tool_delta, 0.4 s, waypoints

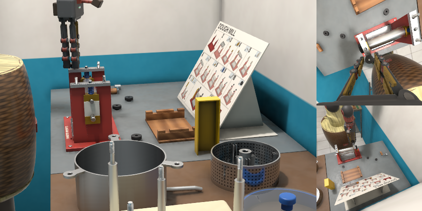R -249 321 1470, -1 100 0, -15 0 -99, 35. Camera 523, 0 30 95, 100 1 0

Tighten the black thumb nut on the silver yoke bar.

R499500500499500467486
